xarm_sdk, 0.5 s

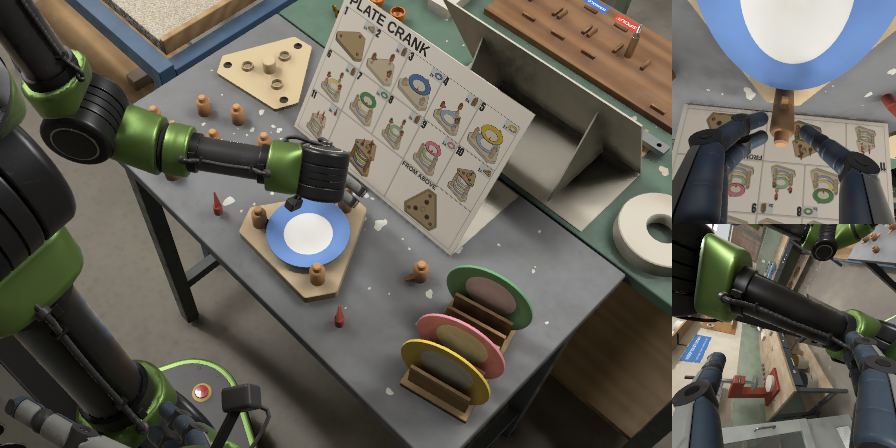R 122 -347 1420, -52 79 -32, 55 2 -84, 126, tips 0 -75 146, 12 74 147, -12 74 147. L 513 133 943, 45 18 -87, -39 92 -1, 34, tips 0 26 146, 12 -26 147, -12 -25 147. Base. Camera 228 -602 2019, 19 51 -84, 94 -35 0
right.set_servo_cartesian([121.7, -346.6, 1419.6, -111.1, -26.5, 42.8])
right.set_gripper_position(850)
right.move_thumb(0.0, -74.8, 145.6)
right.move_index(11.5, 73.6, 146.7)
right.move_middle(-11.5, 73.6, 146.7)
left.set_servo_cartesian([512.5, 132.7, 942.8, -179.0, 29.1, -156.4])
left.set_gripper_position(230)
left.move_thumb(0.0, 26.0, 145.8)
left.move_index(11.5, -25.5, 146.7)
left.move_middle(-11.5, -24.8, 146.6)
base.move(0.0, 0.0, 0.0)

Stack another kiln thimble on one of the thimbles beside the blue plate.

right.set_servo_cartesian([121.6, -346.6, 1419.5, -111.2, -26.5, 42.8])
left.set_servo_cartesian([512.2, 132.6, 977.1, -179.1, 29.1, -156.4])
left.set_gripper_position(242)
left.move_thumb(0.0, 27.1, 145.7)
left.move_index(11.5, -25.6, 146.7)
left.move_middle(-11.5, -25.9, 146.6)
base.move(-0.1, 0.2, 0.0)
